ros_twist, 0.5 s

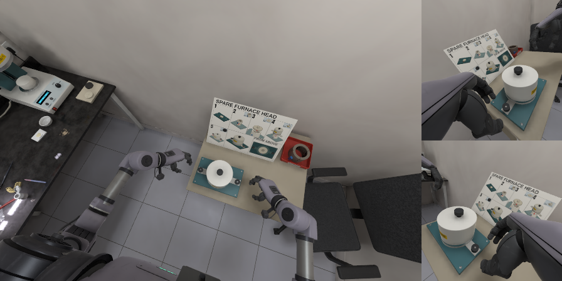R 334 -151 990, -11 32 -94, 94 35 1, 42, tips 15 18 124, 23 75 126, 5 76 125, -11 40 65, -27 37 59. L 334 194 990, -15 -30 -94, -88 48 -1, 42, tips 15 -18 124, 23 -76 125, 5 -75 125, -11 -40 66, -27 -38 59. Base. Camera 213 18 1781, 34 11 -93, 31 -95 0

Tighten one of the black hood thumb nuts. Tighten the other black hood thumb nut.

right_twist: {linear: {x: -0.011, y: -0.016, z: 0.024}, angular: {x: -0.01, y: 0.03, z: 0.11}}
right_gripper: {position: 0.043}
right_thumb: {thumb_x: 0.000, thumb_y: 0.000, thumb_z: 0.000}
right_index: {index_x: 0.000, index_y: 0.000, index_z: 0.000}
right_middle: {middle_x: 0.000, middle_y: 0.000, middle_z: 0.000}
right_ring: {ring_x: 0.000, ring_y: 0.000, ring_z: 0.000}
right_little: {little_x: 0.000, little_y: 0.000, little_z: 0.000}
left_twist: {linear: {x: -0.009, y: 0.015, z: 0.027}, angular: {x: 0.01, y: 0.01, z: 0.11}}
left_gripper: {position: 0.042}
left_thumb: {thumb_x: 0.000, thumb_y: 0.000, thumb_z: 0.000}
left_index: {index_x: 0.000, index_y: 0.000, index_z: 0.000}
left_middle: {middle_x: 0.000, middle_y: 0.000, middle_z: 0.000}
left_ring: {ring_x: 0.000, ring_y: 0.000, ring_z: 0.000}
left_little: {little_x: 0.000, little_y: 0.000, little_z: 0.000}
cmd_vel: {linear: {x: 0.000, y: 0.000}, angular: {z: 0.000}}
